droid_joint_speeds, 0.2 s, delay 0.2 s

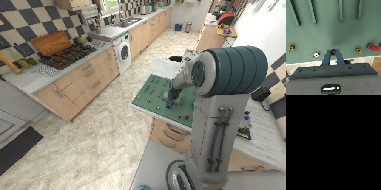R joints -36 23 -14 121 9 36 19, 440 174 62, 0 0 -100, -4 -100 0, 18. Torso joints 582. Base. Camera -6 183 669, 59 27 -76, 42 -91 0

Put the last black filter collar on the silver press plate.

[0.48, -0.13, -0.09, 0.06, -0.02, 0.08, -0.55, 0.94, 0.000, 0.000, 0.000, 0.00]
